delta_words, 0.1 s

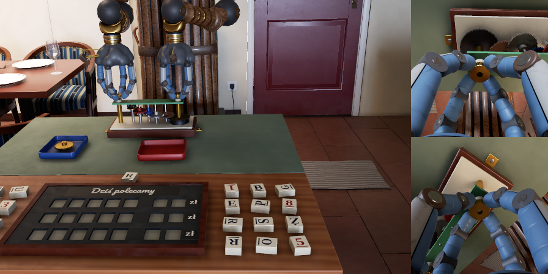R -323 435 1512, 0 100 -1, 23 1 97, 23, tips 0 -21 179, 21 0 179, 0 21 179, -21 0 179. L -110 435 1505, 0 100 0, -72 0 -70, 23, tips 0 22 179, 21 0 179, 1 -21 179, -21 -1 179. Base. Camera 1337, -1 37 93, 100 3 0

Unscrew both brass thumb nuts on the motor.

R up 1 cw 11 open 1t500499500i500500499m500500500r500500500 L left 1 away 1 cw 10 open 2t500501499i500500499m500498499r498500499 B500500500
